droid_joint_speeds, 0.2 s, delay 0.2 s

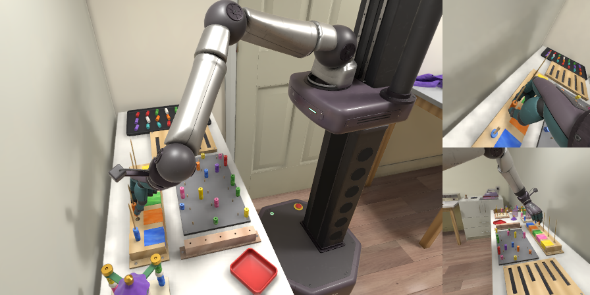R joints -4 74 43 67 88 -75 -25, 681 165 71, 33 7 -94, 20 -98 0, 2, tips 15 34 124, 16 57 125, 6 45 64, -10 42 57, -22 41 52. Torso joints 755. Base. Camera 614 699 611, -23 -78 -59, -96 29 -1

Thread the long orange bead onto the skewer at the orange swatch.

[0.00, 0.02, -0.01, -0.01, -0.01, 0.01, 0.01, 1.00, 0.000, 0.000, 0.000, 0.000, 0.000, 0.000, 0.000, 0.000, 0.000, 0.000, 0.000, 0.000, 0.000, 0.000, 0.000, 0.000, 0.000, 0.000, 0.00]
